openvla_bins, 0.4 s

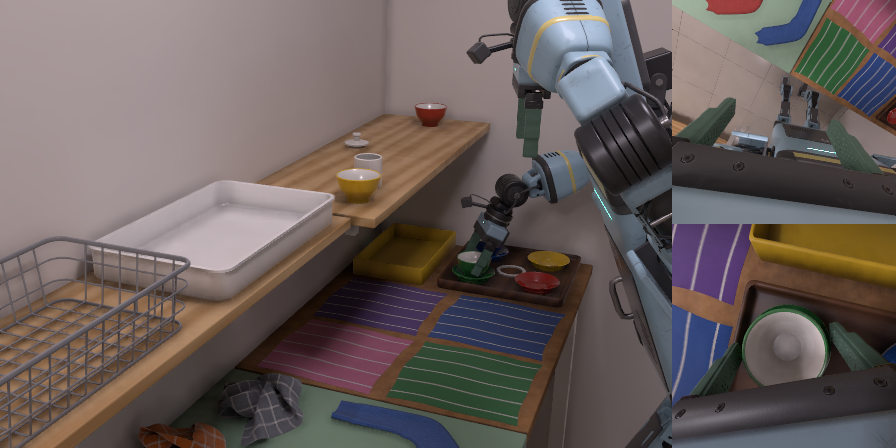R 342 97 2126, -43 86 28, -5 -33 94, 104. L 291 -129 1289, 0 94 33, 12 -33 94, 110. Base. Camera 842, 0 -94 -33

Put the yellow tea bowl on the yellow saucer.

131 117 125 128 128 128 242 128 128 128 128 128 128 255 128 128 128
